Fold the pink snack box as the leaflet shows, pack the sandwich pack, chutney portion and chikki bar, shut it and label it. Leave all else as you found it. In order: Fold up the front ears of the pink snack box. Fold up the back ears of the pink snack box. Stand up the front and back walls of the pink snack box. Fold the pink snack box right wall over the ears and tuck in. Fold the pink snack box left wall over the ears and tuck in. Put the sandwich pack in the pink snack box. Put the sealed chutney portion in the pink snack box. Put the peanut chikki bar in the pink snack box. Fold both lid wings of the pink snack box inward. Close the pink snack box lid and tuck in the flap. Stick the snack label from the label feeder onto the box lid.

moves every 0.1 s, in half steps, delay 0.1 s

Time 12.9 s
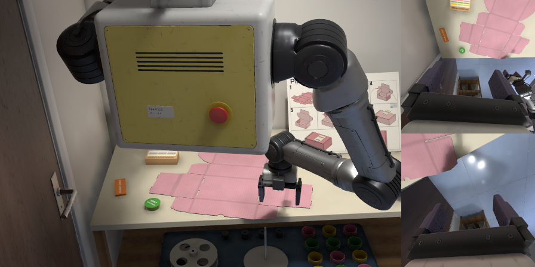C530 R542731547500600500597500474094e589673480 L455645625500600500597500477094e484550566

L488510513504502504500
L477516522507502507500
L466522534510504512500e502534515
L458530543515506516500e504546520
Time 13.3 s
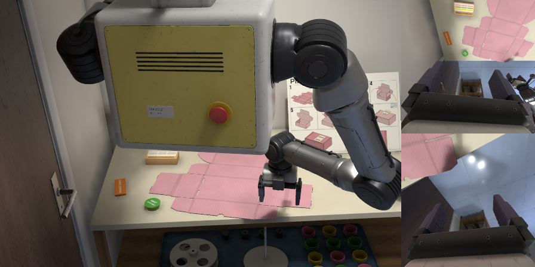C530 R542731547500600500597500474094e589673480 L451648630495600505597506475094e484554568

L448534550518508519500e499550521
L439538558519510523500e495560526
L432540562520512529500e495572526
L429542565521516533500e495578523
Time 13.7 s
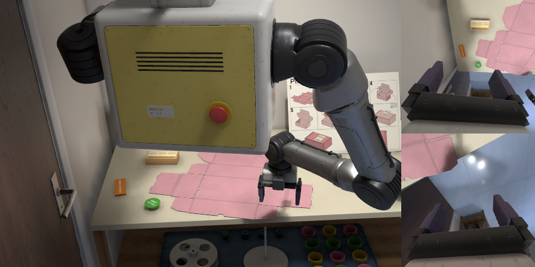C530 R542731547500600501597500474094e589673480 L438656642479596519592526471094e483567574

L429542568524520536500e492586523
L429542568523524540500e494598519
L436544566523528543500e493602513
L446544564522532544500e489608509
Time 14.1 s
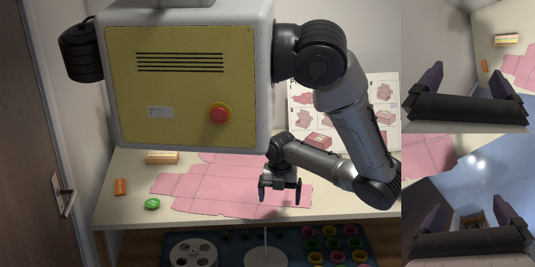C530 R542731547500600501597500474094e589673480 L424665656459583538575555463094e481587578

L457542561520534546500e489608500
L471544558519536547500e487608491
L486548550519540547500e484608488
L505552542516542545500e484606479
